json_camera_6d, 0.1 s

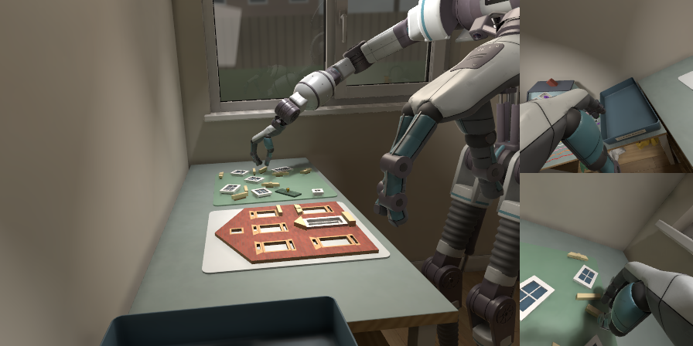R 13 -50 1567, 4 97 26, -88 -9 47, 19, tips 22 38 153, 30 78 154, 6 78 154. L 206 23 396, 5 96 26, 95 -12 28, 119, tips 21 13 152, 30 -130 154, 6 -130 154. Base. Camera 418, -5 -96 -26
{"right": {"position": [0.013, -0.050, 1.567], "rotation": [-0.475, 0.246, -0.845, -0.879, -0.090, 0.468], "gripper": 0.019, "thumb": [0.022, 0.038, 0.153], "index": [0.030, 0.078, 0.154], "middle": [0.006, 0.078, 0.154]}, "left": {"position": [0.206, 0.023, 0.396], "rotation": [-0.304, -0.237, 0.923, 0.952, -0.122, 0.282], "gripper": 0.119, "thumb": [0.021, 0.013, 0.152], "index": [0.030, -0.130, 0.154], "middle": [0.006, -0.130, 0.154]}, "base": [0.000, 0.000, 0.000]}

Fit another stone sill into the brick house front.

{"right": {"position": [0.013, -0.045, 1.567], "rotation": [-0.475, 0.254, -0.843, -0.879, -0.092, 0.468], "gripper": 0.019, "thumb": [0.022, 0.038, 0.153], "index": [0.030, 0.077, 0.155], "middle": [0.006, 0.077, 0.155]}, "left": {"position": [0.206, 0.024, 0.396], "rotation": [-0.303, -0.237, 0.923, 0.952, -0.122, 0.281], "gripper": 0.119, "thumb": [0.021, 0.013, 0.152], "index": [0.030, -0.130, 0.154], "middle": [0.006, -0.130, 0.154]}, "base": [0.000, 0.000, 0.000]}
